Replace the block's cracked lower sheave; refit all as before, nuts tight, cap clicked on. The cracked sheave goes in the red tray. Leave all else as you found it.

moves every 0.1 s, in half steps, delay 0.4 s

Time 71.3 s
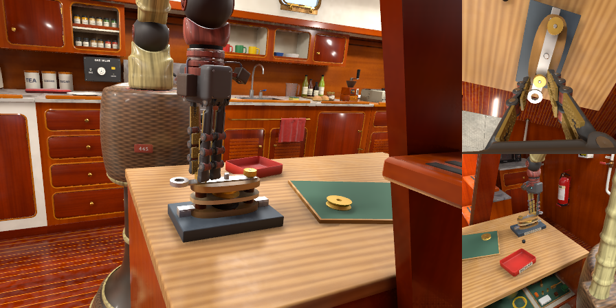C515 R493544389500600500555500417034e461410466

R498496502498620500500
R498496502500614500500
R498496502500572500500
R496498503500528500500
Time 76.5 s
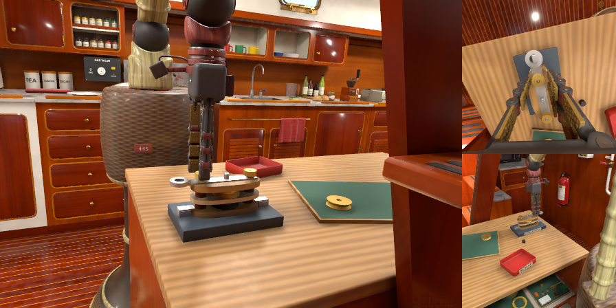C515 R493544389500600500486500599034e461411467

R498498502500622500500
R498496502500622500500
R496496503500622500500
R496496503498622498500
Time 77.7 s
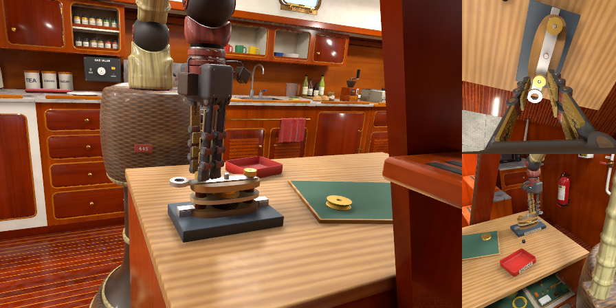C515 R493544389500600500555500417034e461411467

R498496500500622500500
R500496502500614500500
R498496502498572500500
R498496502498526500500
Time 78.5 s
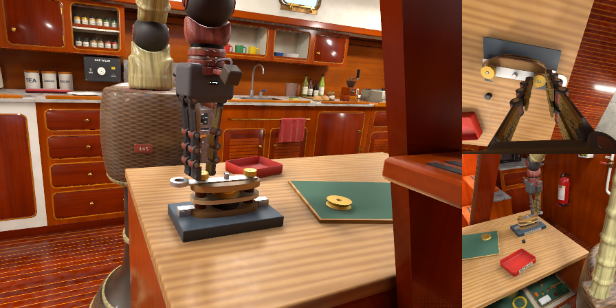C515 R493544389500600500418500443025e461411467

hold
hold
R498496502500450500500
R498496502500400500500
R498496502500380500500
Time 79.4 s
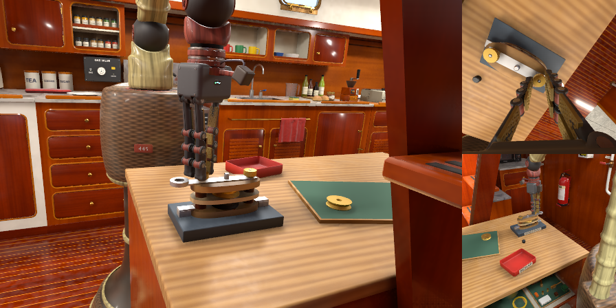C515 R493544389500600500452500412024e461411467

R499496504502378500500
R499496504502378502500
R499496504502378502500
R499496504502378502500
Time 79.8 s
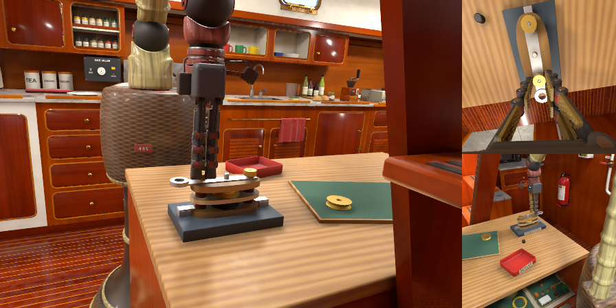C515 R493544389500600499538499408024e461411467

R499496506502378502500
R499496506502378502500
R499496506502378502500
R499496506500378502500
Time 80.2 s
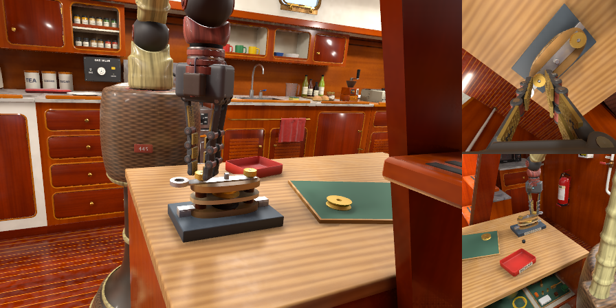C515 R493544388500600499596500473024e461411467

R497496506500378502500
R497496506500378502500
R497496506502380502500
R497496506502380502500
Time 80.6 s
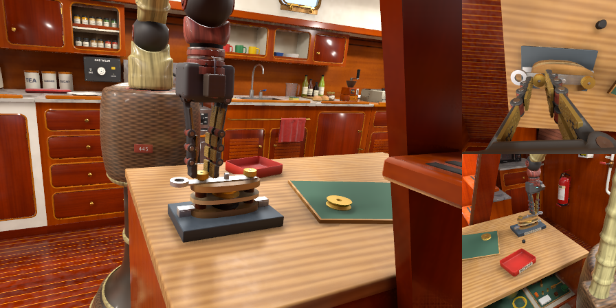C515 R493544388500600500581500558024e461411467

R497496506500378502500
R497496504502378500500
R497496504502378502500
R497496504500378502500
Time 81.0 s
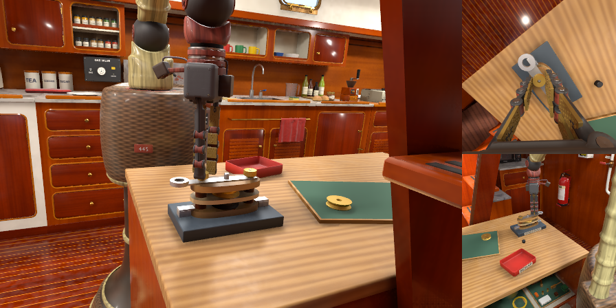C515 R493544388500600500506500600024e461411467

R497496504500378502500
R497496504502378502500
R496496503502386502510
R496496503500428502500
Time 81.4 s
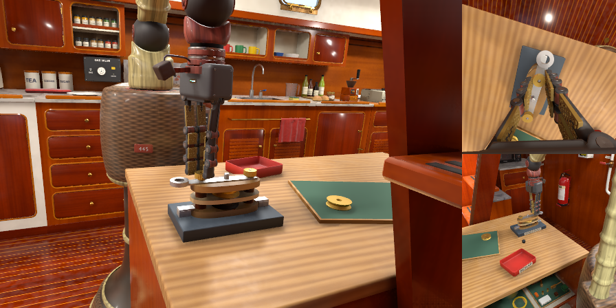C515 R493544389500600499426500567024e461411467

R496496503500474500500
R496496503500496500500
hold
hold
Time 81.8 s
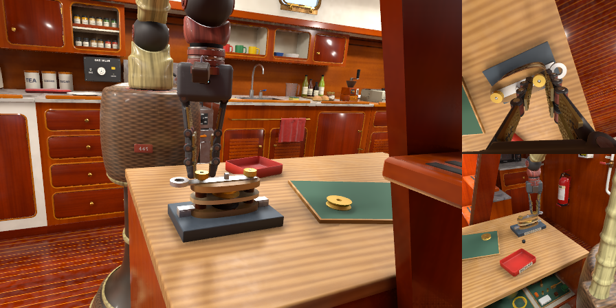C515 R493544389500600500401500490024e461411467

R498496502500508500500
R498496502500550500500
R498496502500596500500
R498496502500618500500
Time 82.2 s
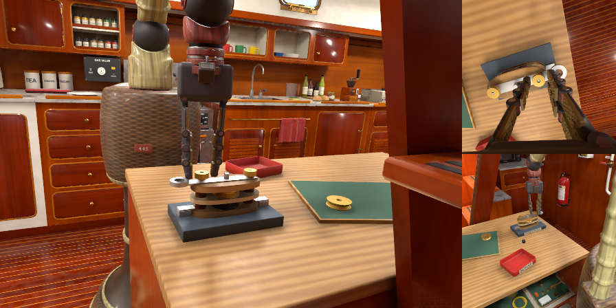C515 R493544389500600500401500485034e461411467

R498496502500620500500
R498496502498620500500
R498496502498622500500
R498496502500622498500
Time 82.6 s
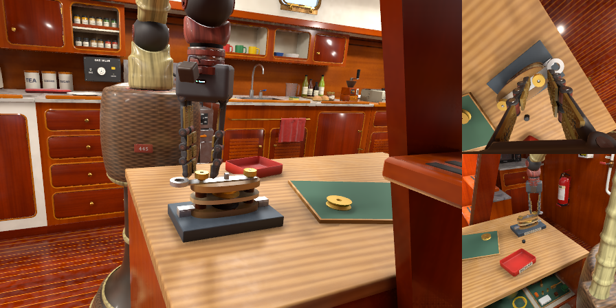C515 R493544389500600500405500531034e461411467

R496496503500622498500
R496496503500622500500
R498496502500622500500
R498496502500622500500
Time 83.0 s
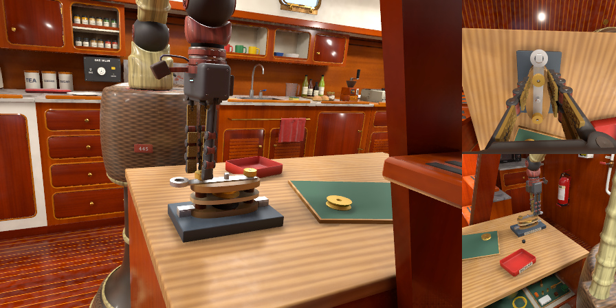C515 R493544389500600500464500593034e461411467

R498496502498622500500
R496496503498622500500
R496496503500622498500
R496496503500622498500
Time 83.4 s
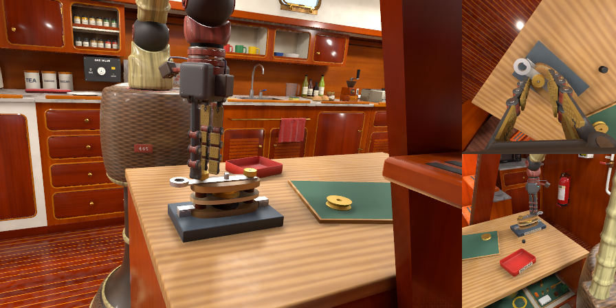C515 R493544389500600500551500586034e461411467

R498496500500620500500
R498496502500620500500
R498496502498622500500
R498496502498622498500
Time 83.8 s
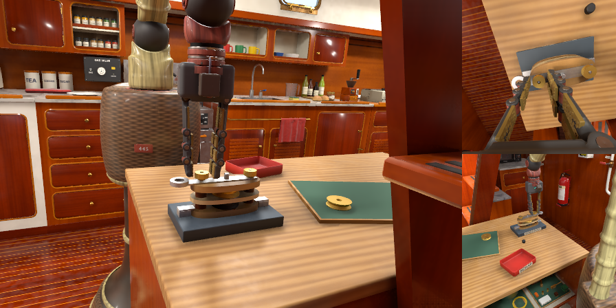C515 R493544389500600500599500514034e461411467

R498496502500622498500
R496496503500622498500
R498496502500622500500
R498496502500622500500
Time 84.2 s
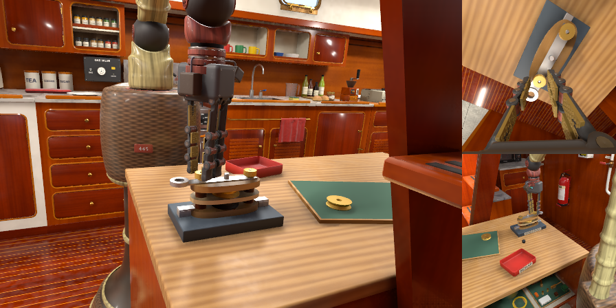C515 R493544389499600500573500431034e461411467

R498496502498622500483
R498498502498622500500
R498496502500612500500
R496496503500572498500
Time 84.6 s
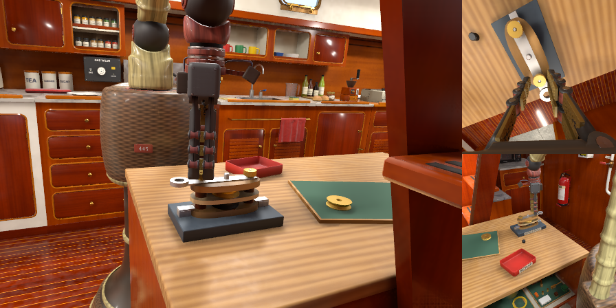C515 R493544389500600500492500400034e461411467

hold
R498496502500504500500
R498496502
hold
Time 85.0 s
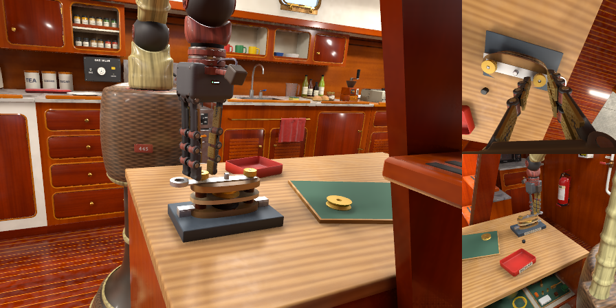C515 R493544389500600500421500439030e461411467

Re505502489
R498496502498500500490
hold
R498496502500500500500
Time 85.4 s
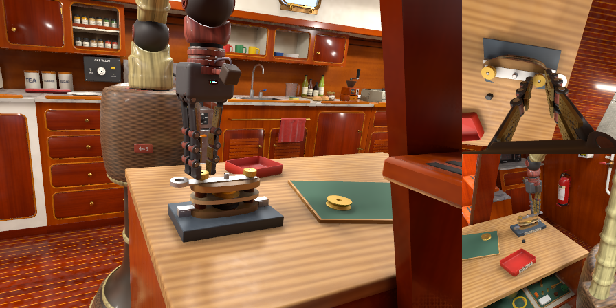C515 R493544389500600500418500443024e461411467

hold
hold
R498496502500450500500
R498496502500400500500
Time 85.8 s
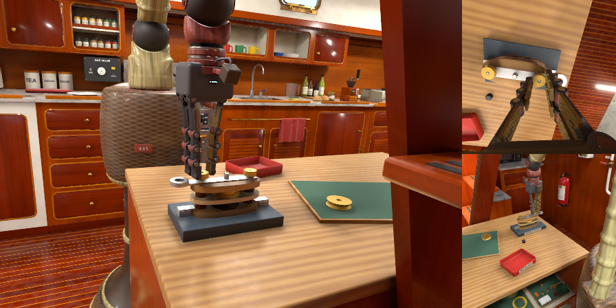C515 R493544389500600500418500443024e461411467

R498496502500380500500
R498496502500378500500
R498496502500378500500
R499496504500378500500
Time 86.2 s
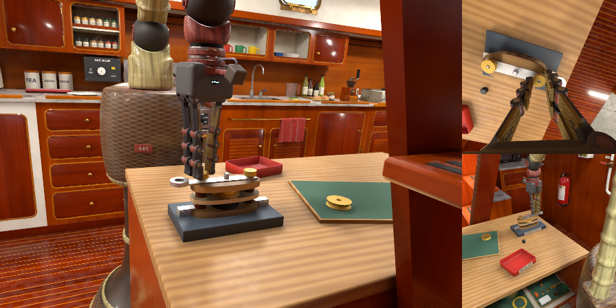C515 R493544389500600500434500425024e461411467

R499496504500378500500
R499496504502378500500
R499496504502378500500
R499496504502378502500
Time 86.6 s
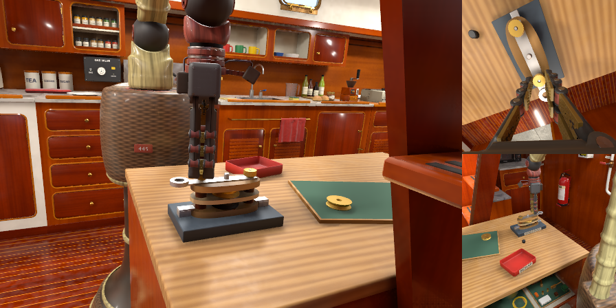C515 R493544389500600500517500401024e461411467

R499496504500378502500
R499496506500378502500
R499496506502378502500
R499496506502378502500
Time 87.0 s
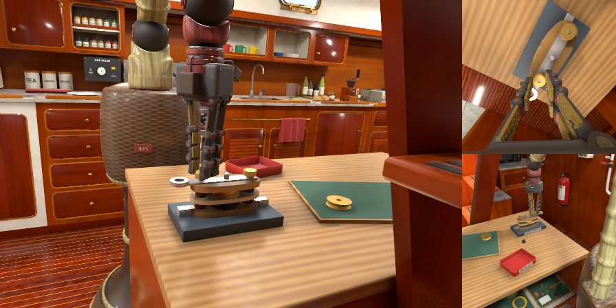C515 R493544388500600500588500452024e461411467

R499496506502378502500
R497496506502378502500
R497496506500378502500
R497496506500378500500
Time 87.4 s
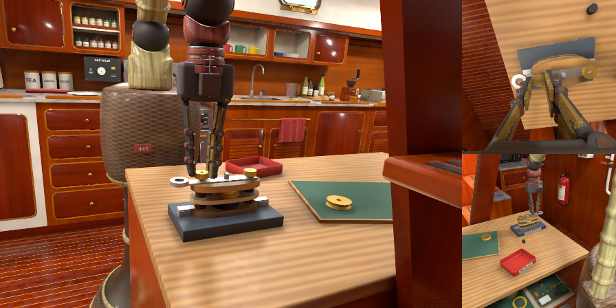C515 R493544388500600499592500539024e461410467

R497496506502380502500
R497496506500380502500
R497496504500378502500
R497496504502378500500
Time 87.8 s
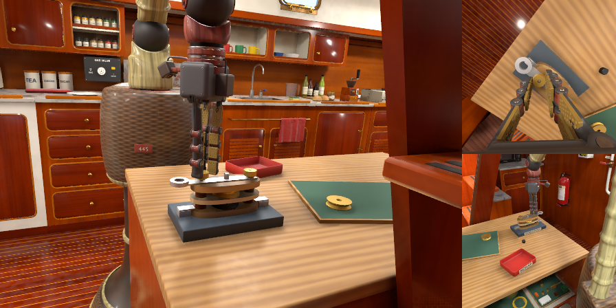C515 R493543388500600499527500596024e461410467

R497496504502378500500
R497496504502378502500
R497496504500378502500
R497496504500386502510
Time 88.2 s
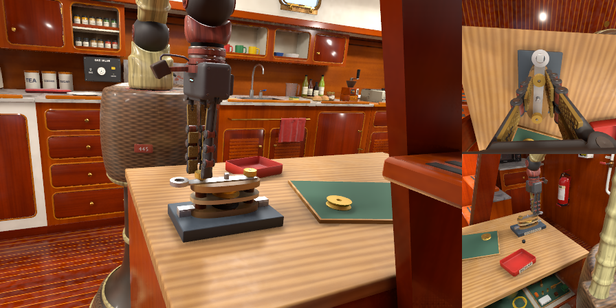C515 R493543389500600499442501582024e461410467

R496496503500428502500
R496496503500472502500
hold
hold
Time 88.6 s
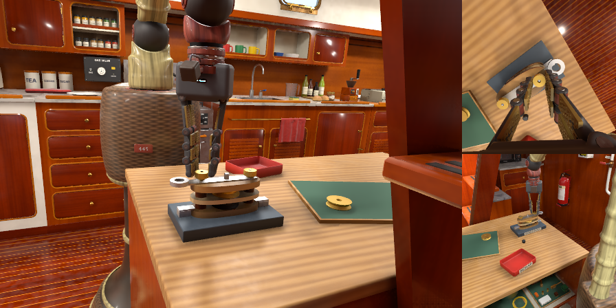C515 R493543389500600500400500506024e461411467

R498496502
R498496502500510500500
R498496502500550500500
R498496502500594498500
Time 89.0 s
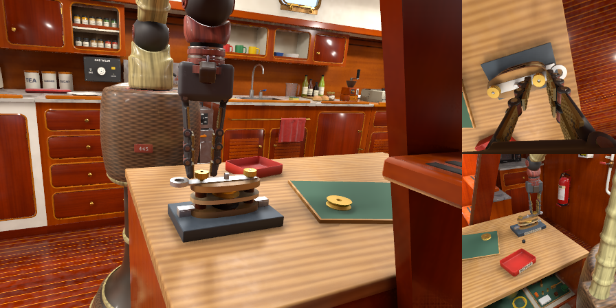C515 R493543389500600500401500484033e461411467

R498496502500618498500
R496496503500622500500
R496496501500622500500
R498496500498622500500
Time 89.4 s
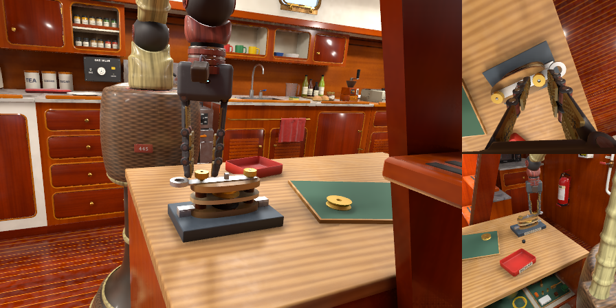C515 R493543389500600500400500509034e461411467

R498496502498622500500
R499496504500622500500
R498496502500622500500
R498496500500622500500
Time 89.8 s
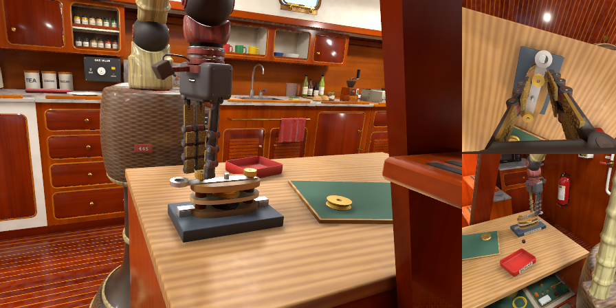C515 R493543389500600500445500583034e461411467

R498496500498620498500
R496496503498620498500
R497496504500622500500
R498496502500622500500
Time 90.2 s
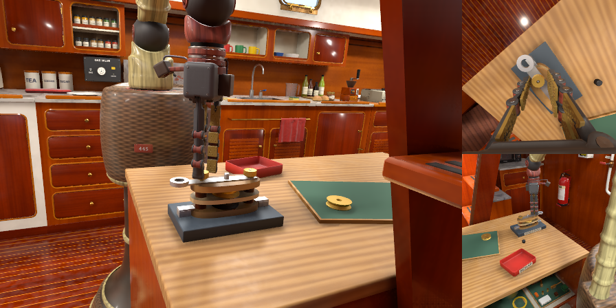C515 R493543389500600500531500595034e461411467

R498498502500622500500
R498496502500622498500
R496496503498622498500
R496494503498622500500
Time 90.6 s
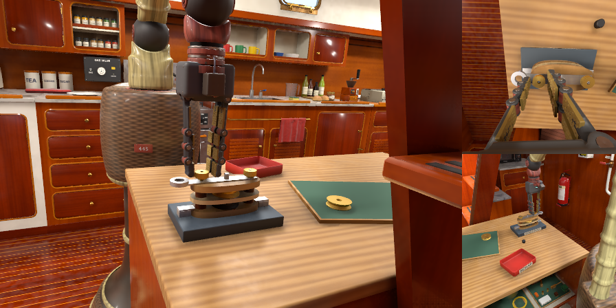C515 R493543389500600500593500536034e461411467

R498496502500622500500
R498496502500622498500
R498498502500622498500
R498496502500622500500
